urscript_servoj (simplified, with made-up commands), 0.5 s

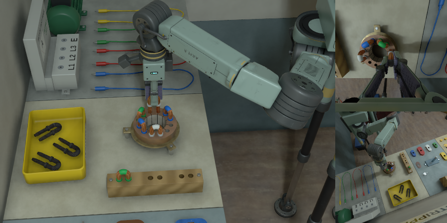R joints -76 110 74 105 67 99 -42, 650 148 105, 0 0 -100, 14 -99 0, 11. Torso joints 552. Base. Camera 559 1057 977, 4 -70 -71, -100 -7 1
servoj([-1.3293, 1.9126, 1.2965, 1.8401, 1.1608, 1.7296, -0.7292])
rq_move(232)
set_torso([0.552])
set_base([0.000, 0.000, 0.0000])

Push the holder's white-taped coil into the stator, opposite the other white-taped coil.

servoj([-1.3324, 1.8945, 1.3178, 1.8619, 1.1822, 1.7082, -0.7358])
rq_move(255)
set_base([0.000, 0.000, -0.0001])
